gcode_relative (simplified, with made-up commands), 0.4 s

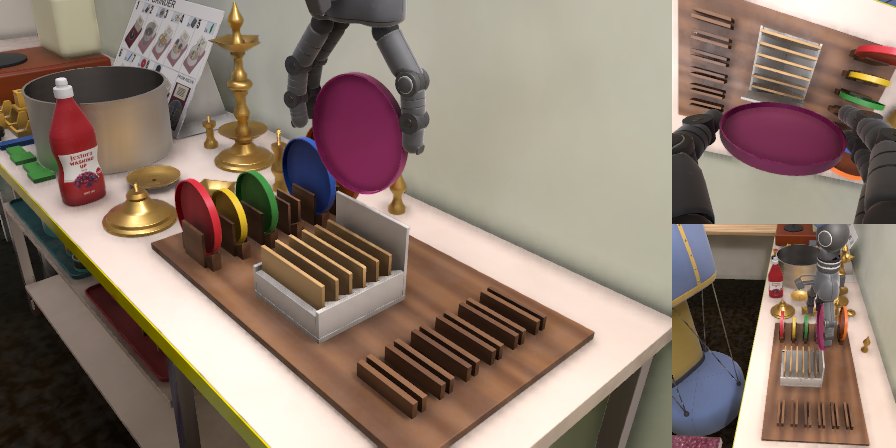R 730 33 230, -1 -1 -100, -66 75 0, 133, tips 0 -80 177, 15 71 180, -15 79 178. Camera 580 -655 471, 16 87 -47, 98 -18 0

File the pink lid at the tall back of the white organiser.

G91 G1 X4.8 Y-10.6 Z-13.3 A-0.3 B-0.1 C-4.3 S118.1
